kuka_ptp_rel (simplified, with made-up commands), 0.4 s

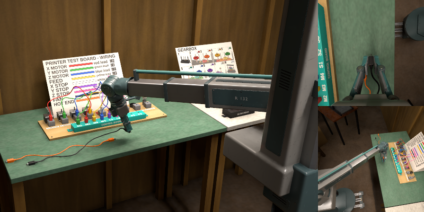R joints -33 81 151 151 -18 -92 -56, 684 329 870, 1 -36 -93, -100 0 -1, 13. Torso joints 708. Base. Camera -798 1046 1691, 79 -47 -40, -49 -87 4

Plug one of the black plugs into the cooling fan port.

PTP_REL {A1 14.46, A2 1.01, A3 -27.2, A4 -27.2, A5 23.08, A6 11.59, A7 -10.42}
GRIP(0.0)
